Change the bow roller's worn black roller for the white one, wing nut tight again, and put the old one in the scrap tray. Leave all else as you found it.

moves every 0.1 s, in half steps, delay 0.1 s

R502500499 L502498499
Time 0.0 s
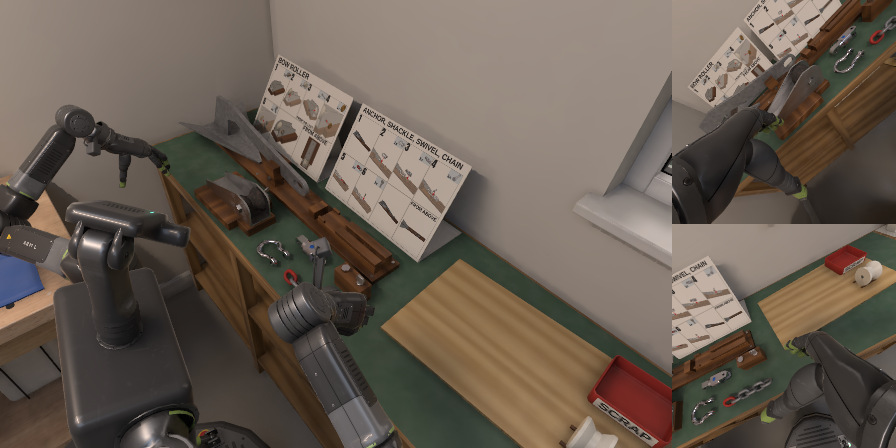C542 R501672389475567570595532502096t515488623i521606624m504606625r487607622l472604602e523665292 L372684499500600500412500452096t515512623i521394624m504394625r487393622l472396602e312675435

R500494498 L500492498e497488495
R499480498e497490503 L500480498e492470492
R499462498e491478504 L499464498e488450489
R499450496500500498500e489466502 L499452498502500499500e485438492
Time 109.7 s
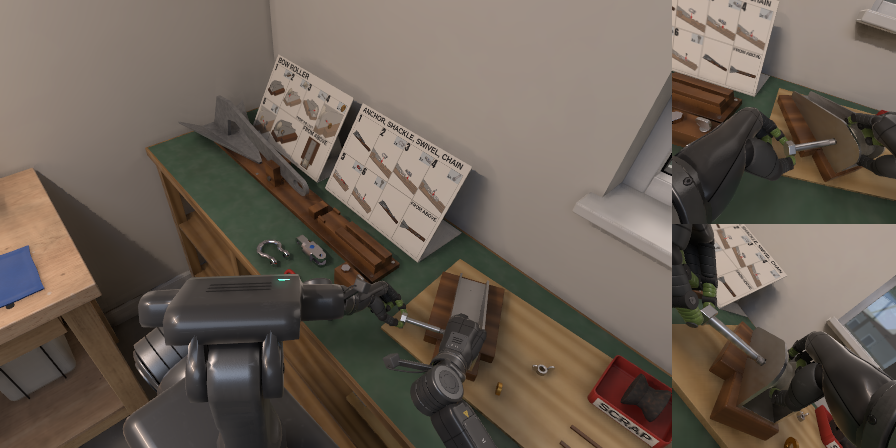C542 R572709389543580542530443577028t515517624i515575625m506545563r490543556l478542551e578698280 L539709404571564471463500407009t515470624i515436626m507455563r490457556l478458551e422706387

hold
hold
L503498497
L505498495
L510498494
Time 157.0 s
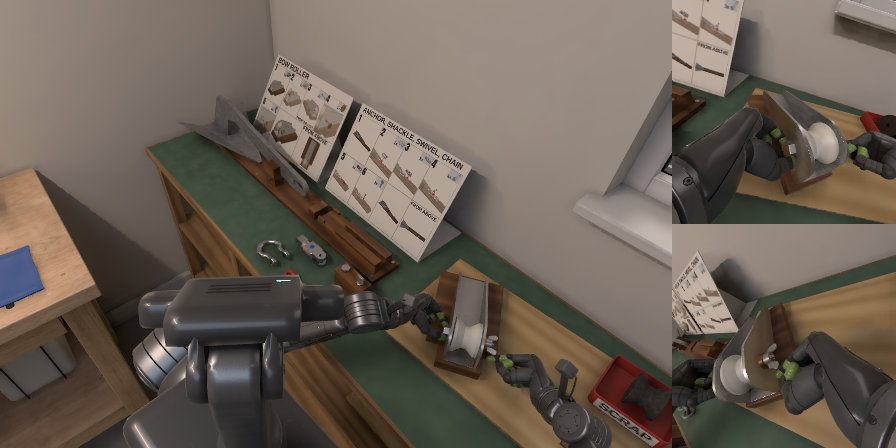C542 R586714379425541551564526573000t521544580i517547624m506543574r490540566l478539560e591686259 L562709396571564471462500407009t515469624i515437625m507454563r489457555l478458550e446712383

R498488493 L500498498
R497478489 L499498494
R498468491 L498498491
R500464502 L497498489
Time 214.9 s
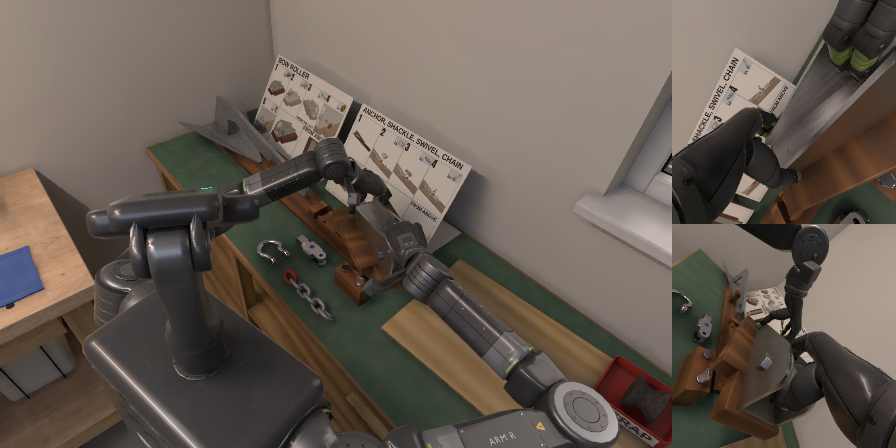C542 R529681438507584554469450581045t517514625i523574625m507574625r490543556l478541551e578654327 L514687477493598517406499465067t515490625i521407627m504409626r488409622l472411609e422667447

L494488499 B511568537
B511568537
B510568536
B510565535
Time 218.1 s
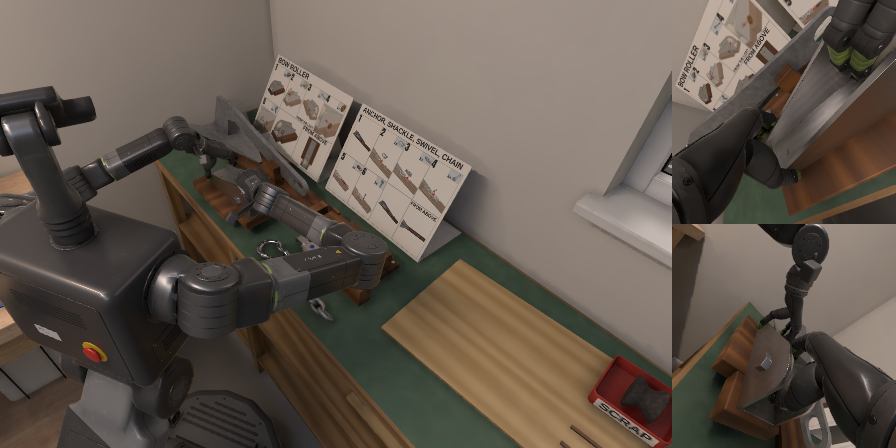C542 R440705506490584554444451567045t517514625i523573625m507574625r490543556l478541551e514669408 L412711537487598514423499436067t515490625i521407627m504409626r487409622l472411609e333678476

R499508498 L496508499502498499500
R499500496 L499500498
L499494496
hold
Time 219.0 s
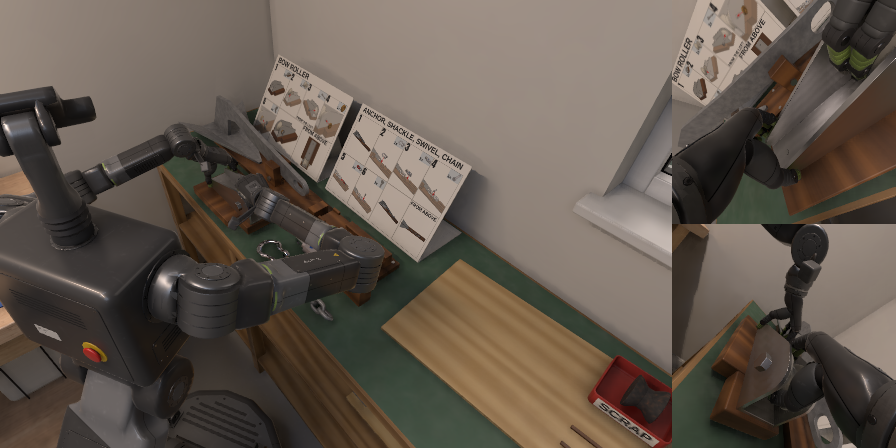C542 R439710506489584553444451566045t516514625i523573625m507574625r490543556l478541551e513672408 L412715538488598514423500436067t515490625i521407627m504409626r487409622l472411609e332680475

R499502494 L499504496
R500502492 L501504494
R502506492 L501502494
L501500494
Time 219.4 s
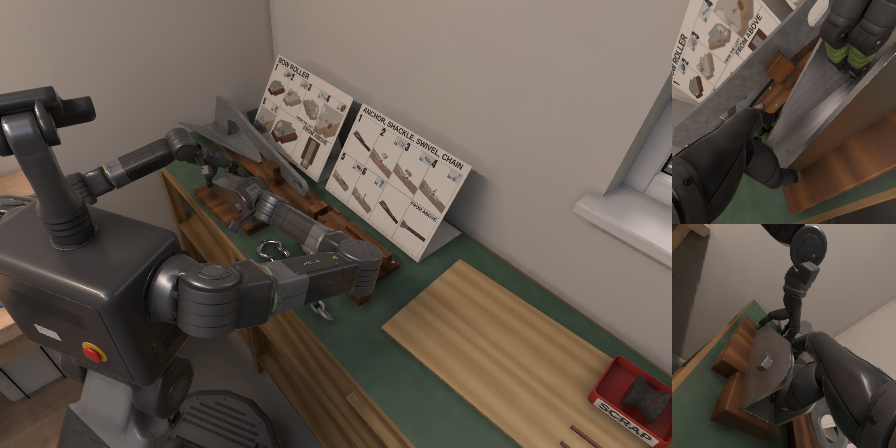C542 R439712507489584554444450566044t516515625i523574625m507574625r490543556l478541551e512673408 L412718538488598514424500436067t515490625i521407627m504409626r487409622l472411609e332681475

hold
hold
hold
R501488496500500500500 L500488498
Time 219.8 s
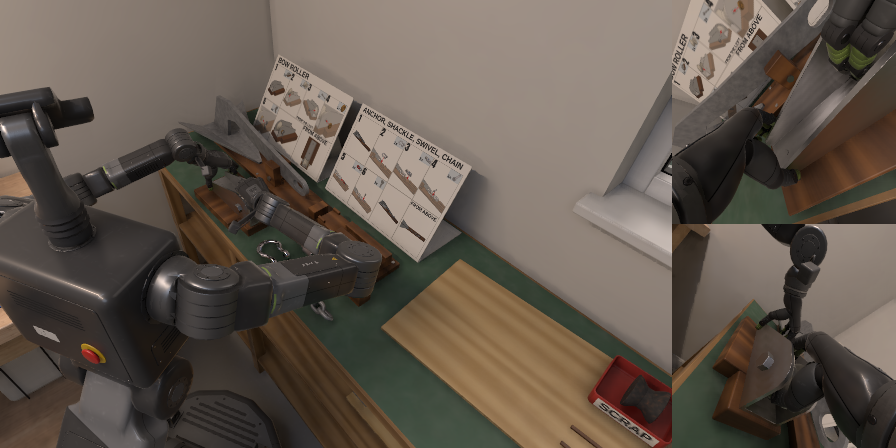C542 R439712506489584554444450566044t516516624i523574625m507575625r490543556l478541551e512673408 L412718538488598514424500435067t514490625i520406627m504409626r487409622l472411609e333681475

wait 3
R501488494 L501488496
Rt503533491
hold
hold
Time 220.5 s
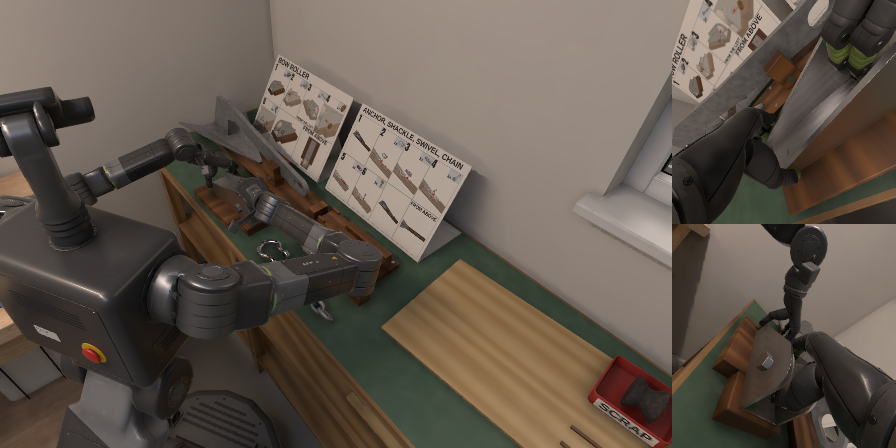C542 R439712506489584554444450566044t516515624i523574625m508575625r490543556l478541551e512673408 L412718538488598514424499436067t515490625i520407627m504409626r487409622l472411609e333681475

hold
R499498496t501517497i500493499m499493498 L501496496500500500500t499484499i500502501m500507500r501504500l500499500
Rt499500500i500499500m500499500 Lt499500500i500501500m500501500r500501500l500499500
Rt500499500i500501500m500501500 Lt500501500i500499500m500499500r500499500
Rt500499500i500502500m500502500 Lt500501500i500499500m500498500r500498500l500499500
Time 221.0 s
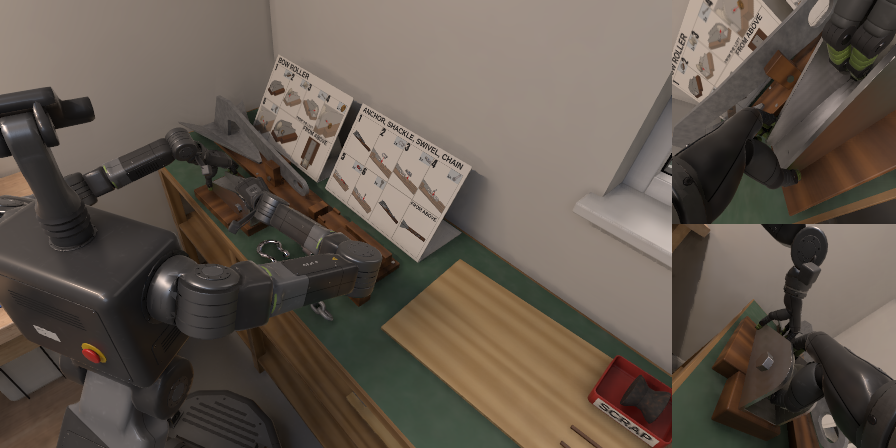C542 R439712506489583554444450566047t516513625i523575625m508575625r490543556l478541551e512673408 L412718538488598513424499435070t514492625i520406627m504409626r487409622l472410609e333681475

Rt500499500i500502500m500502500 Lt500501500i500498500m500498500r500497500l500498499
Rt500499500i500503500m500503500 Lt500502500i500498500m500497500r500497500l500497499
Rt500493499i500509500m499509500r500499502l500499501 Lt500510499i500495499m500492500r500492500l500492497
Rt499491499i501513500m499511500r500498506l501498505 Lt501515499i501492498m500489499r500492500l500490496
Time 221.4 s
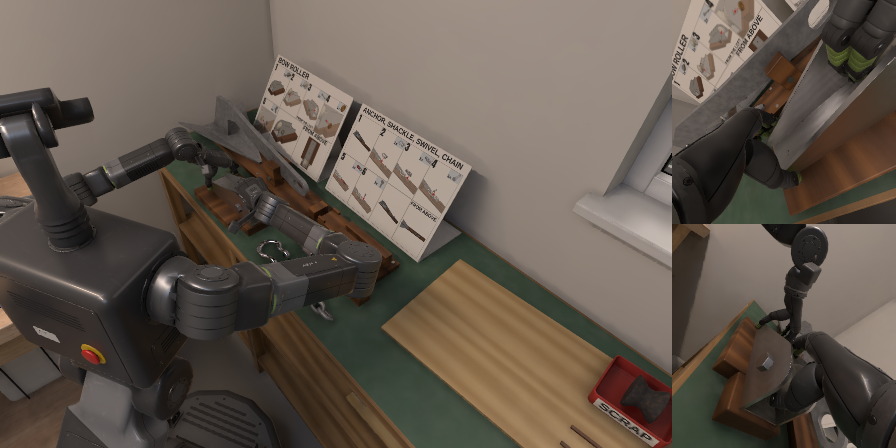C542 R439712506489584554444450566052t516511625i523578625m508579625r490543556l478541551e512673408 L412718538488598514424499435076t514494625i520401626m504406626r487406622l472408608e333681475

R500498498t499494500i501509500m499508500l500499504 Li501492497m500492499r500493500
Ri501503500r500499503l500499503 Li501494498m500498500r500497500
Rr500500502l500500502 Lt500501500i500499499m500501500l500498499
Rt500501500r500500502
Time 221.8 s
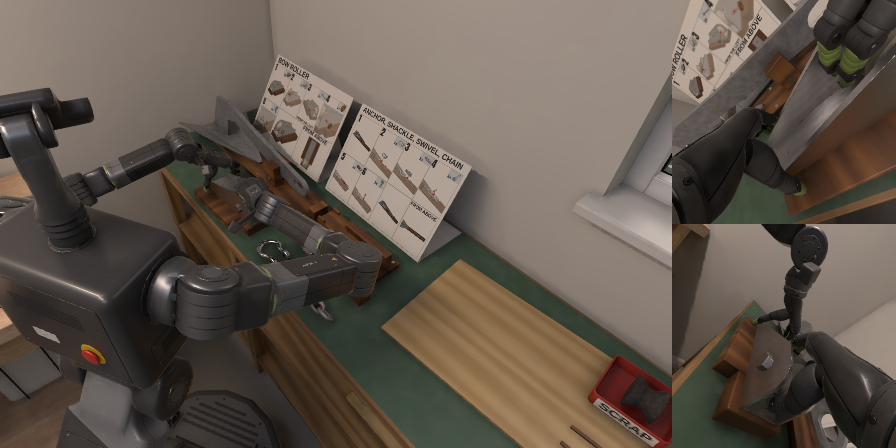C542 R439712506489584554444450566069t515504624i524589625m507588625r490541562l478540556e512673408 L412718538488598514424499436096t515509624i521394624m504397626r487397622l472400605e333681475

R502490492l501500502 L499490498
R506478483r500500502 L500476498i500500501
R506462475r500500502l500500502 L500458498
R505444470r500500502l500500502 L500442498
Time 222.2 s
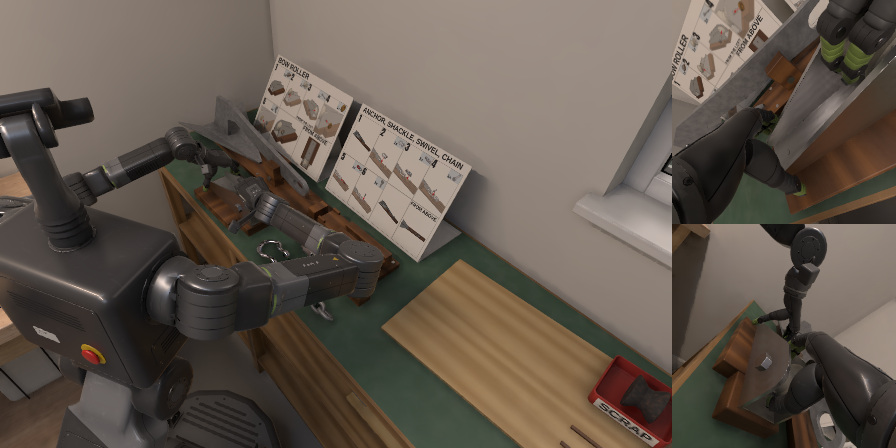C542 R440709504489584554444450566068t515505624i524588625m507588625r490541564l479539558e514671406 L412715538488598514424499436096t515508624i521394624m504398625r487397622l472399604e333679476

R505426472 L500430498
R504410476 L500422498
R490404473 L497412497i500502501
R470406462e508446510 L491404496i500503501
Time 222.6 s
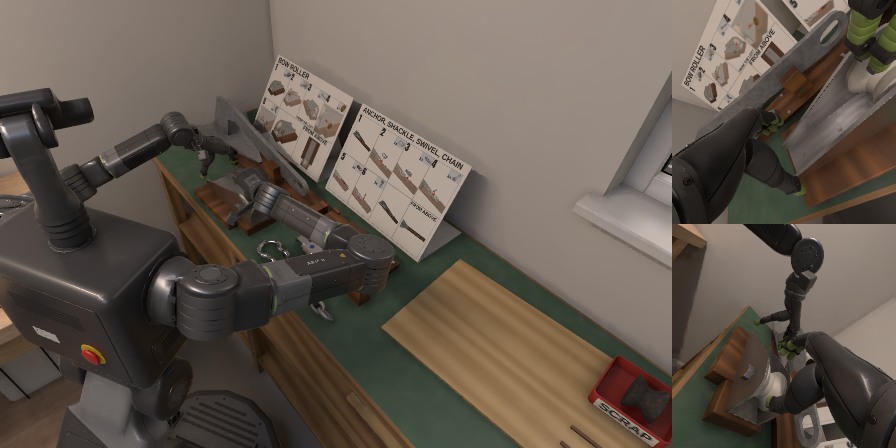C542 R441694499489583554444450566068t515505624i524588625m507588625r490541566l478539559e519661405 L412701538488598514424499436096t515508624i521394624m504398625r487397622l472399604e334673478

R445420447 L477406484i500504501
R427438437 L459416467
R423454438 L440432452
R434464449 L429448444
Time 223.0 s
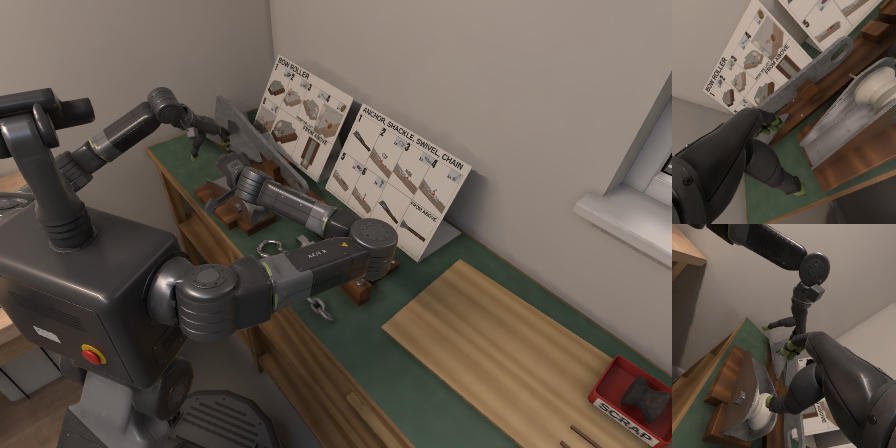C542 R429679488489584554444450566068t515505624i524588625m507588625r490541566l478539559e516657410 L406684533488598514424500436095t515508624i521399625m504398625r487397622l472399604e327667479

R455476464 L431460446
R478488480 L442470453e440484483
L462480468
L483490484
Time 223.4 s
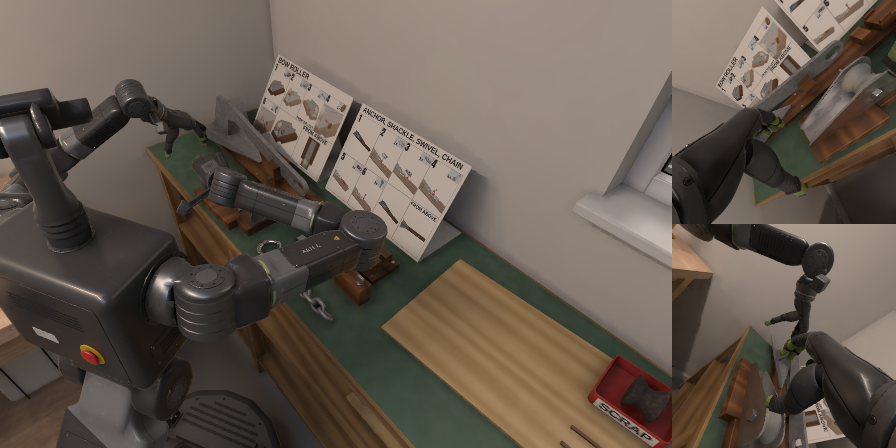C542 R421675483489584554444450566068t515505624i524588625m507588625r490541566l478539559e514657413 L393676524488598514424500436095t515508624i521399625m504398625r487397622l472399604e315665476

L499496494
R502498499
hold
hold
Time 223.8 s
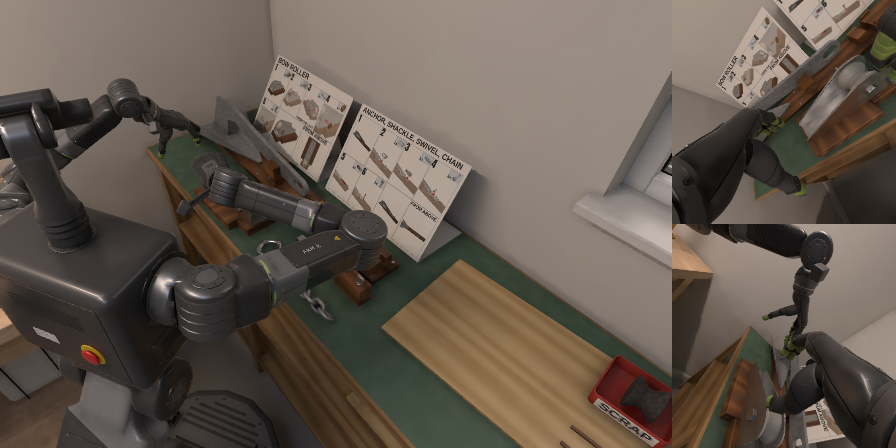C542 R421675483489584554444450566068t515505624i524588625m507588625r490541566l478539559e514657413 L392676523488598514424499435095t515508624i521399625m504398625r487397622l472399604e315665476

hold
R501496496 L501496496
L503496497
hold
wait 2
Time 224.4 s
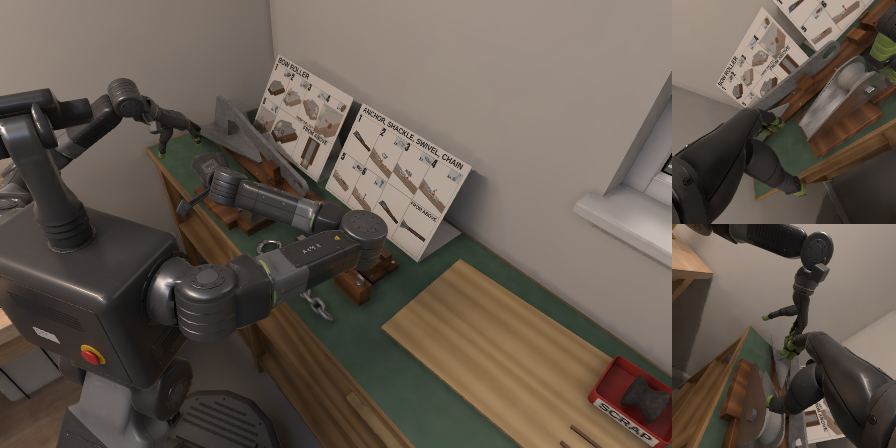C542 R421675483489584554444450566068t515505624i524588625m507588625r490541566l478539559e514657413 L392676523488598514424499435095t515508624i521399625m504398625r487397622l472399604e315665476

hold
hold
hold
hold
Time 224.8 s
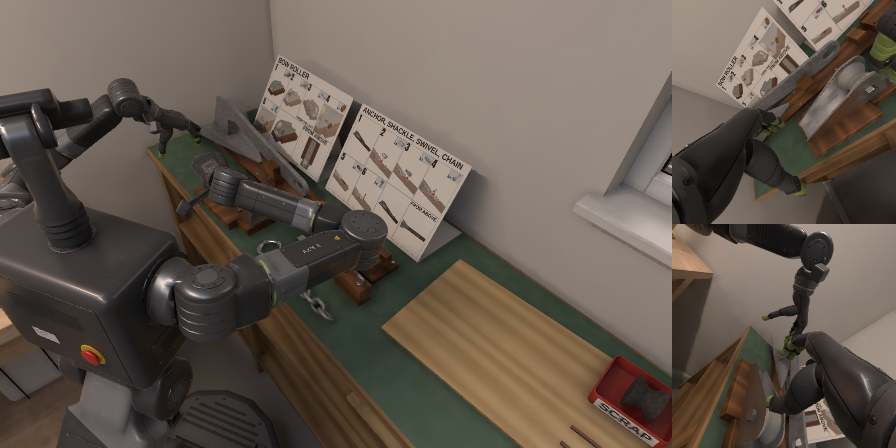C542 R421675483489584554444450566068t515505624i524588625m507588625r490541566l478539559e514657413 L392676523488598514424499435095t515508624i521399625m504398625r487397622l472399604e315665476

hold
hold
hold
hold
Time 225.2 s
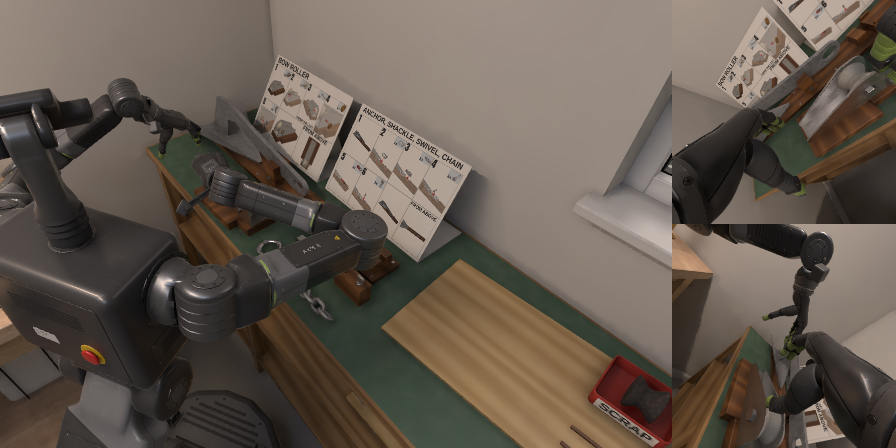C542 R421675483489584554444450566068t515505624i524588625m507588625r490541566l478539559e514657413 L392676523488598514424499435095t515508624i521399625m504398625r487397622l472399604e315665476

done
